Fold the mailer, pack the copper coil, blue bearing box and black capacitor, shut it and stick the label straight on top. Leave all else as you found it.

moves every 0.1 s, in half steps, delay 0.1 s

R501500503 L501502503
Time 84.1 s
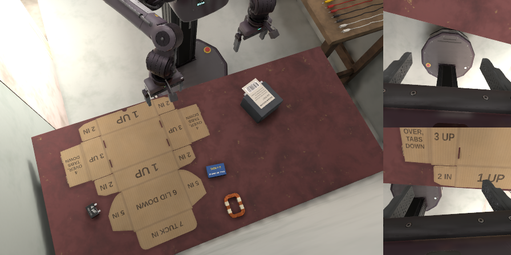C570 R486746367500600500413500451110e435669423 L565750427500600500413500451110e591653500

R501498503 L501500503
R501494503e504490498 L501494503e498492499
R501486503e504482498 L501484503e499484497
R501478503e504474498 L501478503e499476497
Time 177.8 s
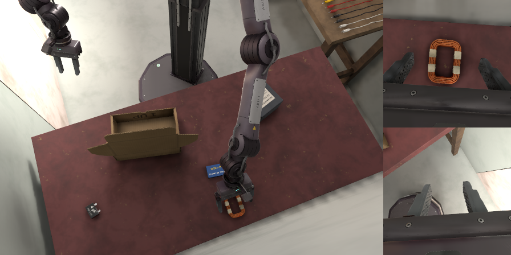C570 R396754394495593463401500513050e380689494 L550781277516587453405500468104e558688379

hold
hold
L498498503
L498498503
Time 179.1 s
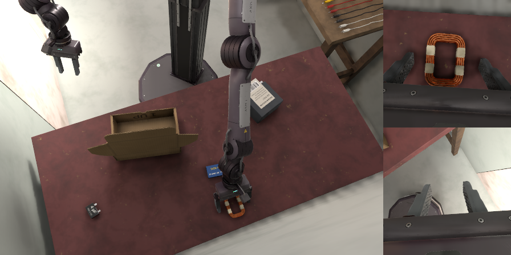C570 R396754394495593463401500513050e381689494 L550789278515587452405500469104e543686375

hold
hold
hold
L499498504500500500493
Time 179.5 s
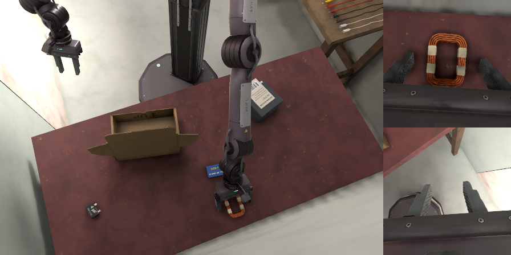C570 R397754394495593463401500513050e380689494 L550789278515587453405500469104e543686375

hold
hold
hold
hold
L499498504500500500493
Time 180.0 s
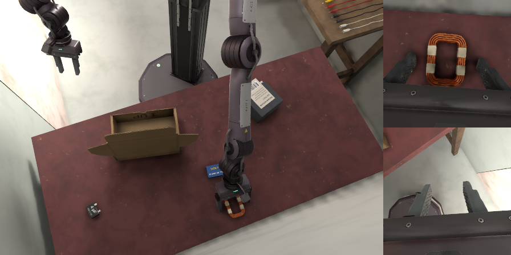C570 R397754394495593463401500513050e380689494 L550789278515587453405500469097e543686375

hold
L499498504498500499493
hold
L501500506500500500493
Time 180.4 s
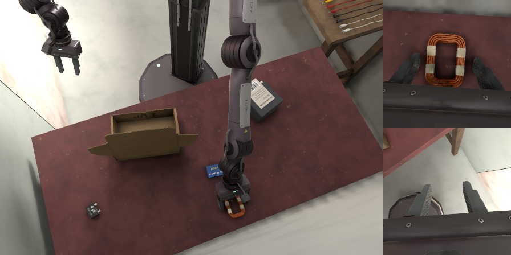C570 R396754394495593463401500513050e380689494 L550789278516586452405500469083e544687375

hold
L499498504500500500493
hold
L501498506500500500493
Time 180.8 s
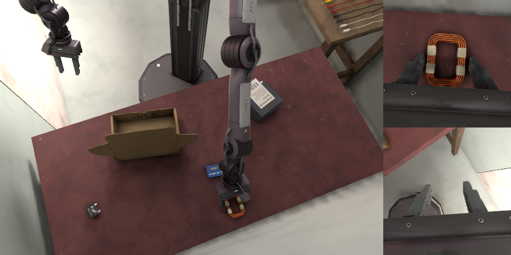C570 R396754394495593463401500513050e380689494 L550789278516587452405500469069e543686375

hold
L501498506500500500493
L499498504
hold
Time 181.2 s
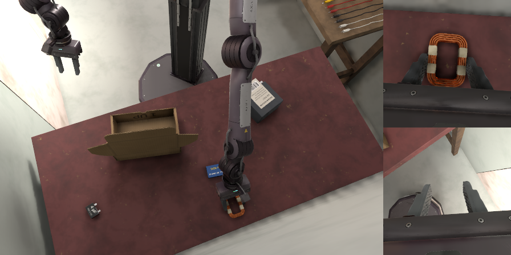C570 R397754394495593463401500513050e380689494 L550789278516587453405500469060e544686375

hold
L499498504500500500493
L499498504500500500504
hold
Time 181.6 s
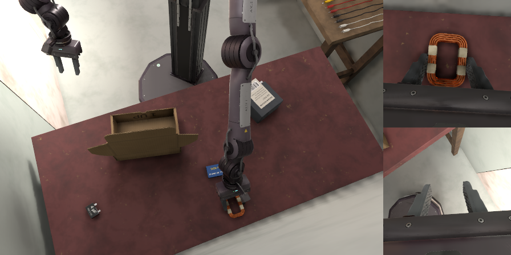C570 R397754394495593463401500513050e380689494 L550789278516587453405500469060e543686375

hold
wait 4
L502480501499500502500
L500468507
L500466517
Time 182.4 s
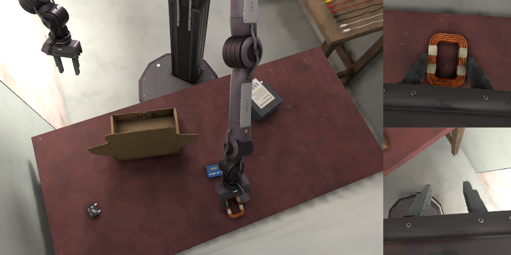C570 R396754394495593463401500513050e380689494 L550788277516587452405500468060e547687376

L500464517
L497462529500502500500
L490462554e576496535
L487464573500502500500e581492541
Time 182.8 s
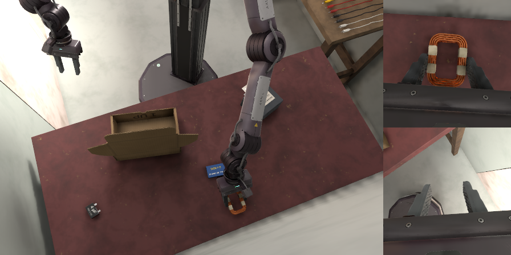C570 R397754394495593463401500513050e380689494 L550780281515587452405500469060e564689383

L486466588500504500500
L487468598500504500500
L485468601500504500500
L482470601500504500500
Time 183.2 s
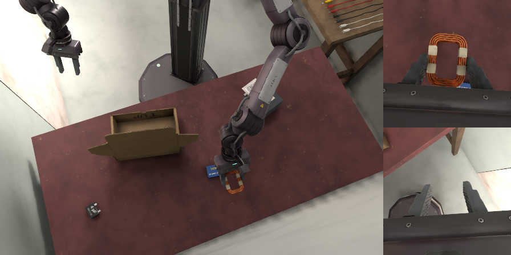C570 R397754394495593463401500513050e380689494 L547772300514587452404500471060e583687393

L482470601500504500500
L479472599500504500500
L464472592500506500500e526476515
L445474584e507494507
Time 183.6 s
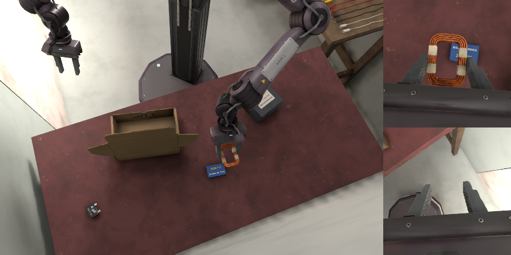C570 R397754394495593463401500513050e381689494 L543765322513586451403500475060e595680402

L426478570500504500500
L413482560500504500500
L410482555500504500500
L408482554500504500500
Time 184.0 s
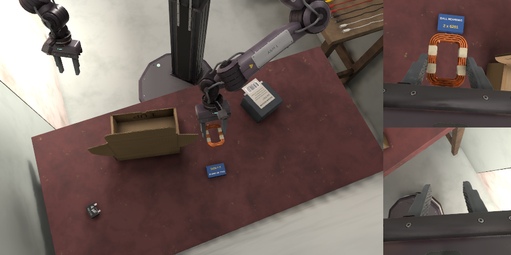C570 R397754394495593463401500513050e381689494 L528760338511586451402500478060e593683403

L409482552500504500500
L409486545500504500500
L404500524499504502500
L400516502499506502500
